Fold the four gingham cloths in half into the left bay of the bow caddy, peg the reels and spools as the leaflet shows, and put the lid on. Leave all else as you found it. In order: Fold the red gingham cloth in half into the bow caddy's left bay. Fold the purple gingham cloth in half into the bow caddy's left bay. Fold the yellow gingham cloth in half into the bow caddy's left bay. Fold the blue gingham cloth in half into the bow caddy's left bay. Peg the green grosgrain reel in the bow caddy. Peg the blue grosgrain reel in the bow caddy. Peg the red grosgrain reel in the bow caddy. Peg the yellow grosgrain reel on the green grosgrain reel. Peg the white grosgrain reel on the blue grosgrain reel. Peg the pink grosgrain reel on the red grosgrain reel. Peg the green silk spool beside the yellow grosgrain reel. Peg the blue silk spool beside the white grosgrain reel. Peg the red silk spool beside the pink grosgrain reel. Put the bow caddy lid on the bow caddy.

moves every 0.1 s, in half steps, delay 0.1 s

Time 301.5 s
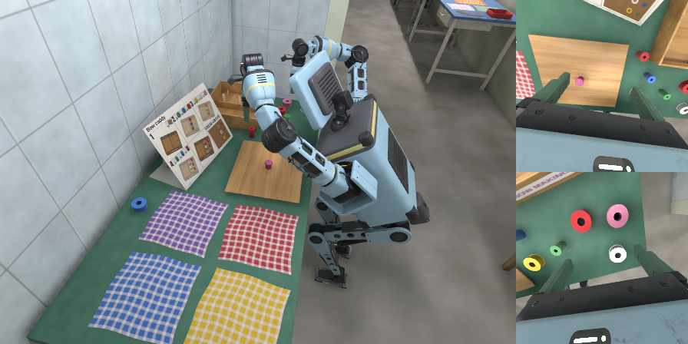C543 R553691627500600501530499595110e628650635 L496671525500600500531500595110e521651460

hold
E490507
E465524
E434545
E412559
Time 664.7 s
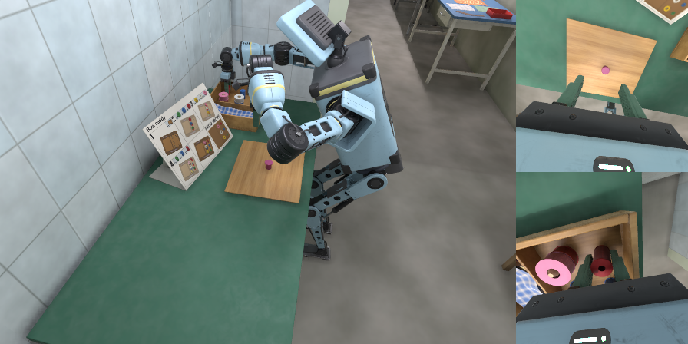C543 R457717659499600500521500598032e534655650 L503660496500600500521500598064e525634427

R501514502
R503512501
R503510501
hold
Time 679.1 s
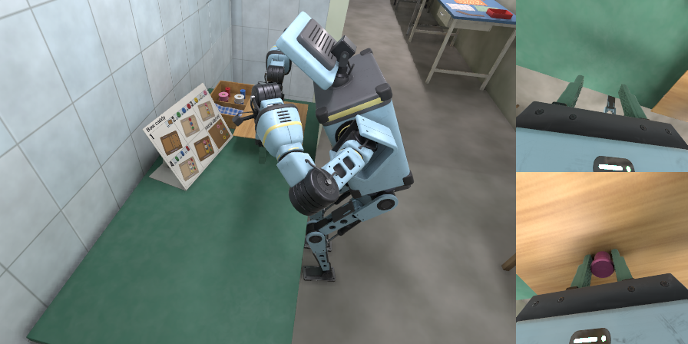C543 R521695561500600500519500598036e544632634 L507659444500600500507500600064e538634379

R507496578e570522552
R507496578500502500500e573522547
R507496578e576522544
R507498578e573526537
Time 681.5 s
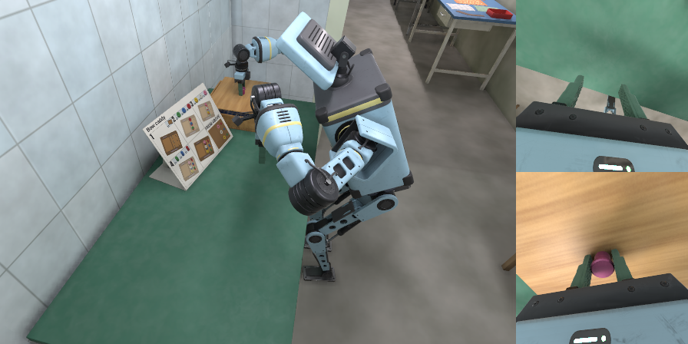C543 R477698622501600500521500598036e552640641 L507660444500600500507500600064e538634379

R468500506
R484498501
hold
R500496500
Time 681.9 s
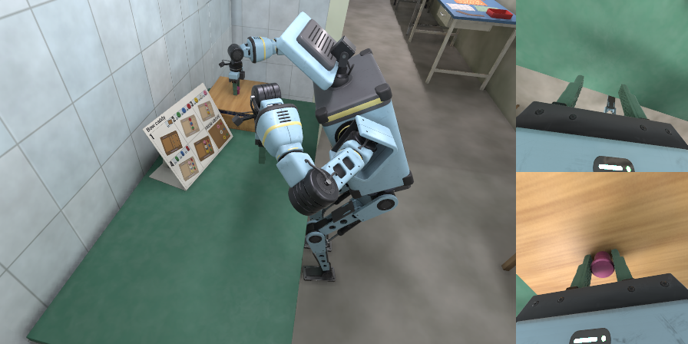C543 R473699623500600500521500598036e548640639 L507660444500600500507500600064e538634379

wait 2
R500498500
R500502500
R498506501
R498506501
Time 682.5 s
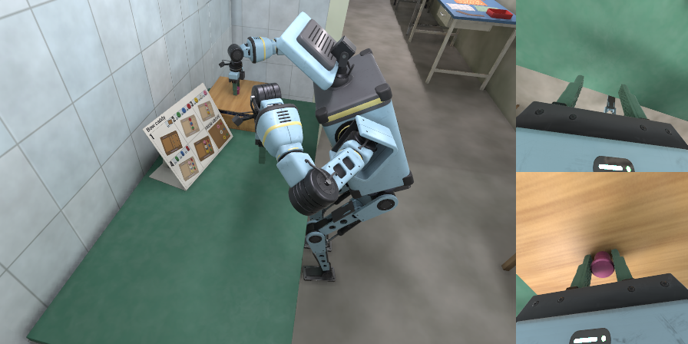C543 R472700623500600500521500598036e548641639 L507660444500600500507500600064e538634379

R497506499502500499500
R497506499
R498506501
R501504502500502500500
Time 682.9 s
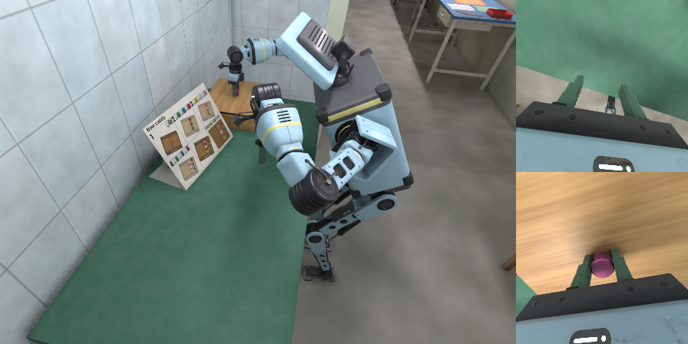C543 R472702623501600501521499598036e547641638 L507660444500600500507500600064e538634379

hold
hold
hold
R499498498
R499500498
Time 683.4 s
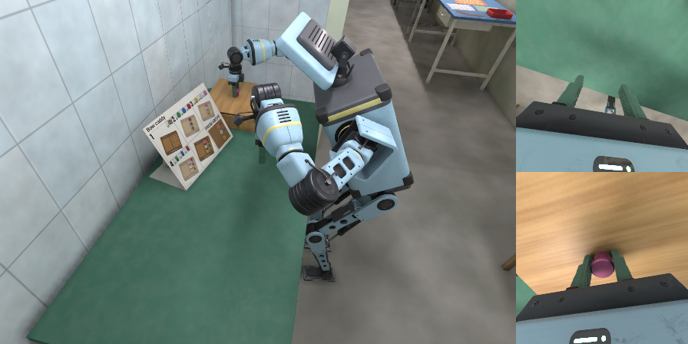C543 R472703623501600501522499598036e547642638 L507660444500600500507500600064e538634379

R501500497500498500500
R501500497
R500500500
R500500500
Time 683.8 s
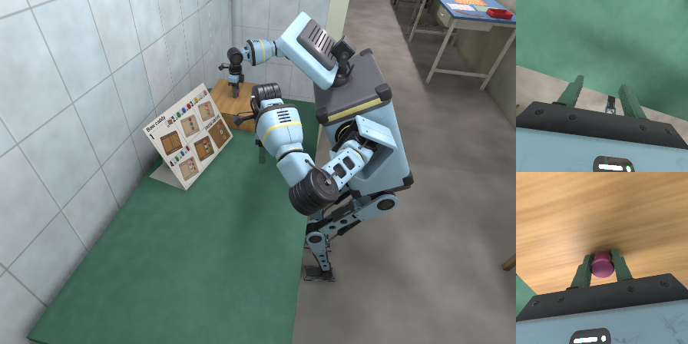C543 R472703623500600501521499598036e547642638 L507660444500600500507500600064e538634379

R500502500
R500502500499500498500
R500504500
R500506500
hold
R500508500
